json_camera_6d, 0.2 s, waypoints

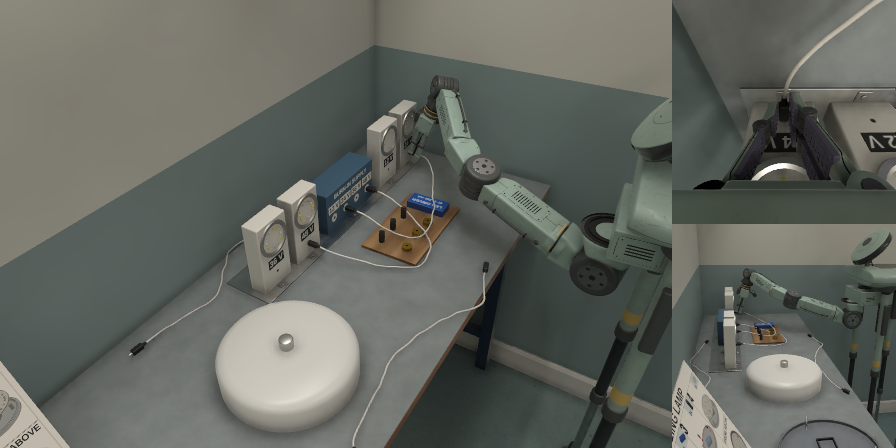R 270 -248 1833, -23 66 71, -56 51 -66, 13. Base. Camera 976, -4 -80 -60
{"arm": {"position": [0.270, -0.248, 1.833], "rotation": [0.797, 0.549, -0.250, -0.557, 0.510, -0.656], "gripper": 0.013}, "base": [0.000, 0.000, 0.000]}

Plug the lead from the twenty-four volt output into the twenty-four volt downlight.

{"arm": {"position": [0.259, -0.251, 1.840], "rotation": [0.788, 0.574, -0.222, -0.558, 0.513, -0.652], "gripper": 0.000}, "base": [0.000, 0.000, 0.000]}
